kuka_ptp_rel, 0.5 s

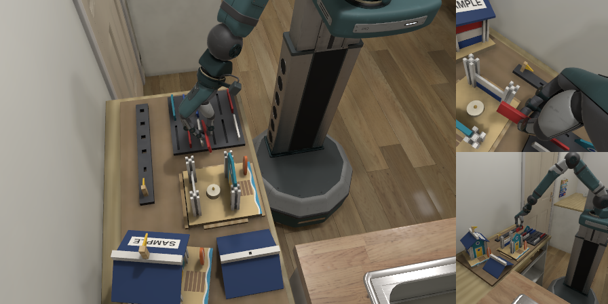R joints 64 40 105 8 31, 336 -495 1035, 23 23 -95, 2 -97 -23, 3, tips 15 37 125, 21 55 126, 4 56 126. Torso joints 807. Base. Camera 866 -542 1741, -54 11 -83, 19 98 1

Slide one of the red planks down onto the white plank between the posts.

PTP_REL {A1 -3.90, A2 11.24, A3 -25.81, A4 20.04, A5 5.51}
GRIP(0.0)
